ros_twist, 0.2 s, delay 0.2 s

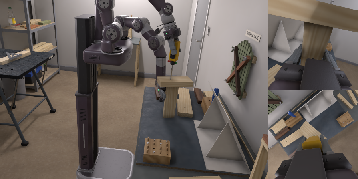R 413 -219 1269, 35 -17 -92, -44 -90 0, 46. L 420 -208 994, 26 -97 3, -97 -26 0, 70. Base. Camera 281 -1456 1572, -6 91 -41, 99 9 6

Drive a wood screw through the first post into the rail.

right_twist: {linear: {x: 0.001, y: 0.000, z: -0.002}, angular: {x: 0.00, y: 0.00, z: 0.00}}
right_gripper: {position: 0.036}
left_twist: {linear: {x: 0.000, y: 0.000, z: 0.000}, angular: {x: 0.00, y: 0.00, z: 0.00}}
left_gripper: {position: 0.059}
cmd_vel: {linear: {x: 0.000, y: 0.000}, angular: {z: 0.00}}
